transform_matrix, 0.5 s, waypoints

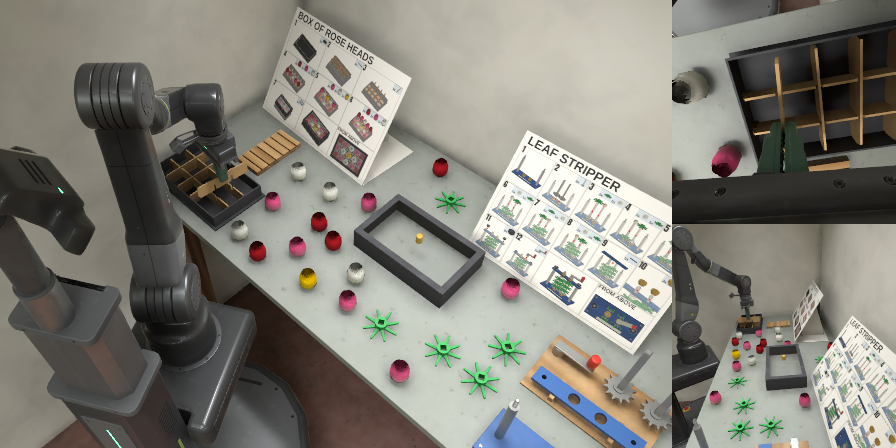R 424 28 92, 0 -1 -100, 58 81 0, 2. Base. Camera -513 -497 1151, 62 16 -77, 25 -97 0
matrix: -0.815 0.580 0.003 0.424 0.580 0.815 -0.007 0.028 -0.007 -0.004 -1.000 0.092; gripper: 0.002
base: 0.000 0.000 0.000

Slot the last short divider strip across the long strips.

matrix: -0.865 0.502 0.003 0.421 0.502 0.865 -0.003 0.028 -0.004 -0.002 -1.000 0.084; gripper: 0.000
